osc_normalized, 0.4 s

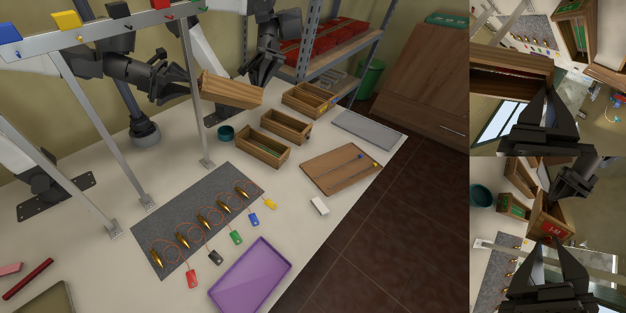R 179 135 1018, 64 68 -35, 13 35 93, 26. L 254 289 963, 59 -58 -56, 46 81 -37, 7. Camera 650 -97 1301, -54 41 -74, 62 78 -2

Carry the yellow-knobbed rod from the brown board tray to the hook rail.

[-0.061, -0.089, 0.044, 0.000, -0.003, -0.005, 0.30, 0.004, 0.004, 0.000, 0.002, -0.004, 0.001, 0.95]
